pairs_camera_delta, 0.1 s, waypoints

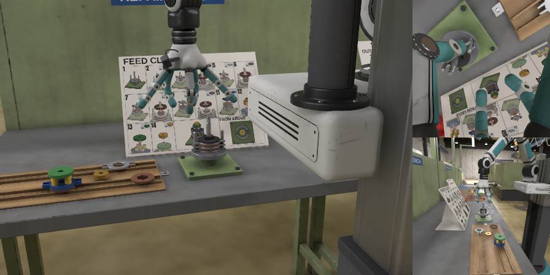R -51 -83 1037, 1 95 30, -24 -29 93, 69, tips 0 -43 147, 113 -37 129, 25 34 147, -25 35 147, -113 -37 129. Base. Camera 406, -1 -95 -30

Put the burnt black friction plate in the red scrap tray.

position x=+50 y=+28 z=+9 rotation rx=-0.2 ry=-0.4 rz=-0.5 grip=+1 index index_x=-1 index_y=+0 index_z=+1 middle middle_x=+0 middle_y=+0 middle_z=+0 ring ring_x=-1 ring_y=+0 ring_z=+0 little little_x=+0 little_y=+0 little_z=+0 | base forward=+0 left=+0 turn_left=+0.0
